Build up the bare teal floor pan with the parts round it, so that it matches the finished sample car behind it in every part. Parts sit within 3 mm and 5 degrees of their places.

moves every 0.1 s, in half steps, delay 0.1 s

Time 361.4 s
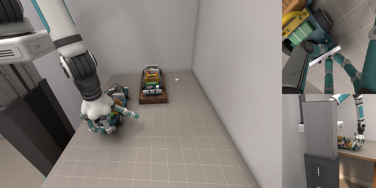C533 R456588334501600508490508401022t500481646i613463629m511515646r489515646l387464629e428429348

R519440523502498499500
R541436545502500499500
R558442565502504500500
R572454579501510502500
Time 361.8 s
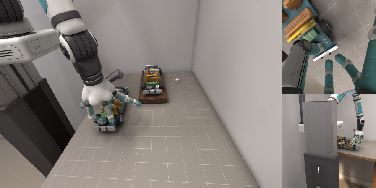C533 R461577340502600509490509401028t500478646i612463630m513518646r487518646l387464629e425421356

R575466582501512504500
R575474582501514504500
R575480584501518502500
R575484584500520502500
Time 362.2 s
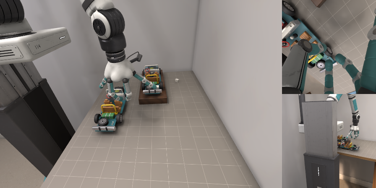C533 R477569357500600509482508402028t500478646i612463630m513518646r487518646l387464629e428419369

R577488584500520502500
R579492585500522502500
R577496584500524502500
R577500584498526501500
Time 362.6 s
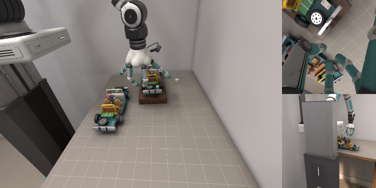C533 R494566376499600508466507406028t500478646i612463630m513518646r487518646l387464629e435422379

R577504584498526501500
R577508584498528501500
R575512582498530501500
R575516582496530499500
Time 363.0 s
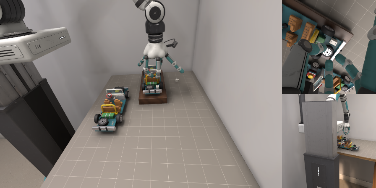C533 R511567394498600505448503415028t500478646i612463630m513518646r487518646l387464629e443431390

R575520582496530499500
R573526581497530497500
R572534577497528497500
R567544572497526497500
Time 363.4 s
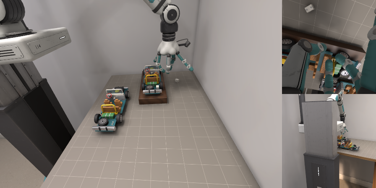C533 R528572413498600502430500429028t500478646i612463630m513518646r487518646l387464629e450445400

R561554564497524497500
R544560549499516498500
R528560531
R515550514500502498500
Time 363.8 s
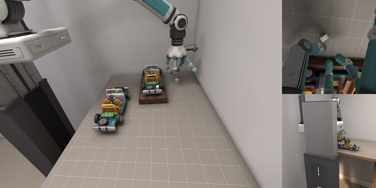C533 R541584427499600499419499442028t500478646i612463630m513518646r487518646l387464629e456468408

R505538503
R500522500
hold
hold
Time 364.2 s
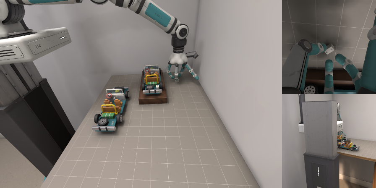C533 R544593429499600499418499442028t500478646i612463630m513518646r487518646l387464629e457480409

hold
hold
hold
R497496497
hold
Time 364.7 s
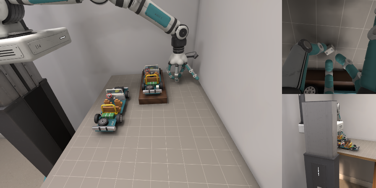C533 R544593429500600500418499442028t500478646i612463630m513518646r487518646l387464629e457480409

hold
R499496498
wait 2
R499502498500500498500
R499508496
R497516495
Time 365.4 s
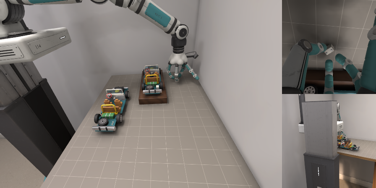C533 R544593429500600500418500442028t500478646i612463630m513518646r487518646l387464629e457479409

R497518497
R497512497
hold
hold
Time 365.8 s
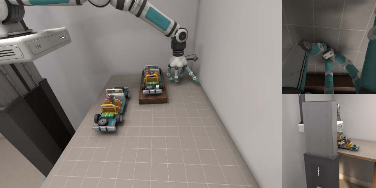C533 R544597429500600500418500442028t500478646i612463630m513518646r487518646l387464629e458482409

Rt500501500m499499500r501499500
Rt500504500m498497500r503497500
hold
Rt500504500m497497500r503496500
Rt500504500m497496500r502496500
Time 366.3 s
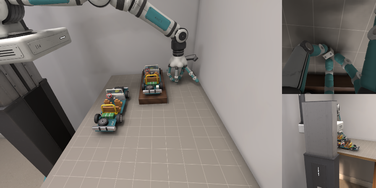C533 R544597428500600500418500442022t500482646i612463630m511516646r489516646l387464629e458482409

Rt500504500r502496500
Rt500501500m500499500r500499500
Rt500503498i499501501m498497498r502497498l502500502
Ri496501503r502497498l504501504
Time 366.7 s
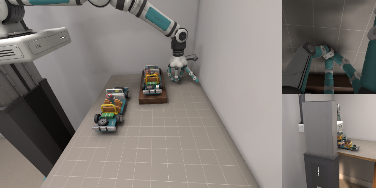C533 R544597428500600500418500442015t500485646i612463630m509513646r491513647l387464629e458482409

Ri495501504l505502505
R498496500t500502499i494502505m499498499l505502504
R498484500i494502505
R497468497i494502505l502500502
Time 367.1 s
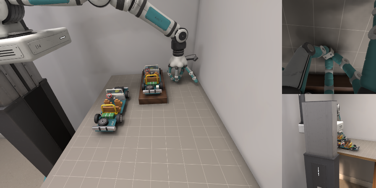C533 R544596429500600500418500442013t500486645i607465634m509512646r491512646l394466635e458482409

R493448494
R487434487
R474418473500504500500
R460412460500506502500
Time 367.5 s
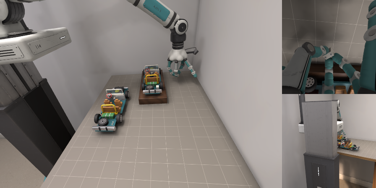C533 R542585427501600500418500442013t500485645i602467638m509512646r491512646l395466636e457471408

R449416447499508504500i501500499l501501500
R439430438497510505500
R432442430497510505500l502501501
R429452428497510505500i498500501l504501503
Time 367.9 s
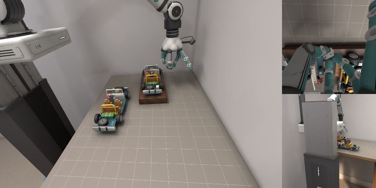C533 R531568415499600499415498448013t500485645i602467638m509512646r491512646l396466636e451448403

R425462425496512507500
R426470423496514507500
R424478420496516507500
R422482420496516507500
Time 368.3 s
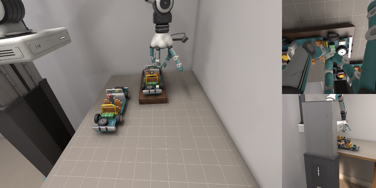C533 R515561399495600497410494457013t500485645i600467639m509512646r491512646l400467639e443432395

R422488420496516507500
R422494420496516507500
R422500420496518507500
R422502420497520505500
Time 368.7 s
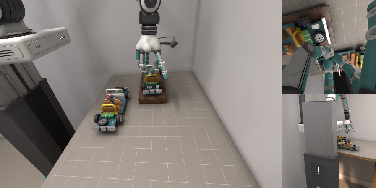C533 R498559382490599495406489468013t500485645i600467639m509512646r491512646l400467639e436423388

R422508420499520506500
R424514420499520506500
R424522420498522508500
R426528423498522508500
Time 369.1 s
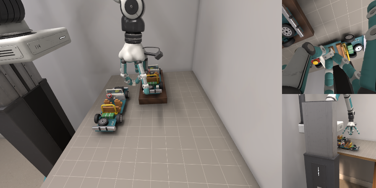C533 R482562364485599496403485484013t500485645i600467639m509512646r491512646l400467639e431418379

R427536425499524506500
R430544430499524504500
R439556438499520504500
R449562447501518502500
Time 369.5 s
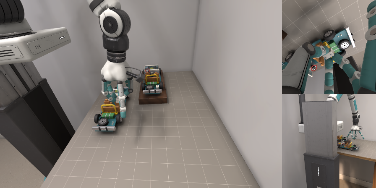C533 R466571349481598500402481501013t500485645i600467639m509512646r491512646l400467639e430420368

R466564463501514502500
R478560478500508500500
R490548491
R494534499
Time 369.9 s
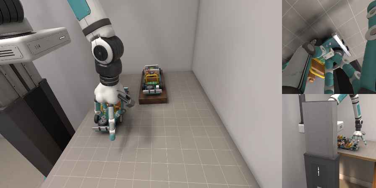C533 R460584342480598503403479509013t500485645i600467639m509512646r491512646l400467639e434429359

R498516500
hold
R500498500
hold
hold
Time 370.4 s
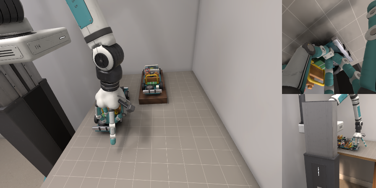C533 R460588342480598502403480509013t500485645i600467639m509512646r491512646l400467639e437432357

hold
R498498501
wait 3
R500500502
R500502502
R500504500500500502500
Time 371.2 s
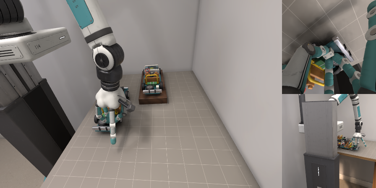C533 R460588342480598502402480509013t500485645i600467639m509512646r491512646l400467639e437433357

R498506500i499501501m500498499r500498499
R498508500
hold
R498502500
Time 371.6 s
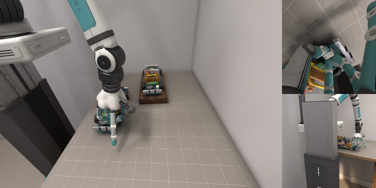C533 R460590342479598502403479509013t500485646i600468640m509512645r491512646l400467639e438434357

hold
hold
hold
Rt500501500m500499500r500499500
Rt500499500m500499500r500499500
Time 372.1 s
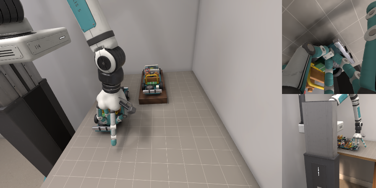C533 R460590342479598502403479509013t500485646i599468640m509512645r491512646l400467639e438434357

Rm500501500r500501500
Rm501501500r499501500
Rt500499500
Rt500498500m501501500r499501500
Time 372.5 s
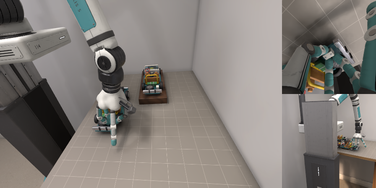C533 R460590342479598502403479509015t500484646i599468640m509513646r491513646l400467639e438434357

Rr499501500
Ri501500499l499500499
R498496501t500499500i507498495m501501500r499502500l493498495
R498494501t500499501i510497492m501502501l490497493
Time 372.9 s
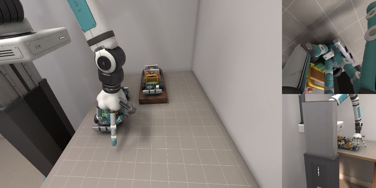C533 R460590342479598502403479509018t500482646i600468640m510513646r490514646l400467639e438434357

R498488501t500498501i510497492r499502501l490497492
R498476501i507497494
R498458501i505498496l496499496
R500440500
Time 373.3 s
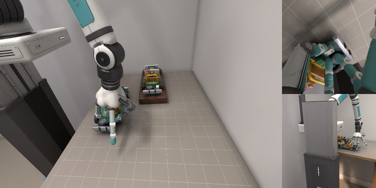C533 R460586342479598502403479509022t500481647i611464631m511515646r489516647l390464631e437432358

R505426503499500494500t500497500m502503500r498503500
R513412507499500487500t500493500m504506500r496505500
R519412509498500483500t500490500m506508500r494508500
R522426511498500481500t500489500m507510500r493509500
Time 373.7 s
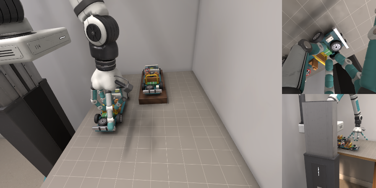C533 R462569343486599501401486509030t500476647i613463629m513518646r487519647l388464629e427420362

R522446511501500480500t500489500m507510500r493510500
R520462509500500484500t500489500m507510500r493510500
R513478505498500489500t500489500m507510500r493510500
R505490503t500489500m507510500r493510500
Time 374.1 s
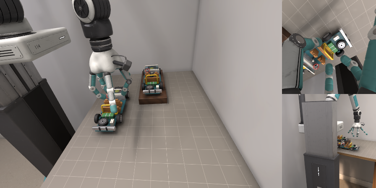C533 R467559345499600500400499509058t500462647i613463629m521530646r479530647l388464629e418411368

R500498500500500498500t500489500m507510500r493510500
Rt500490500m507509500r493509500
hold
hold
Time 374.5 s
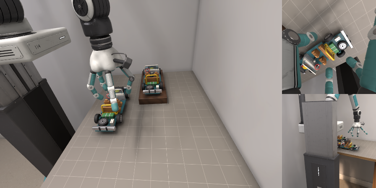C533 R468558346500600500400500509085t500449647i613463629m529541646r470541647l388464629e417410368

Rr499501500
hold
hold
hold
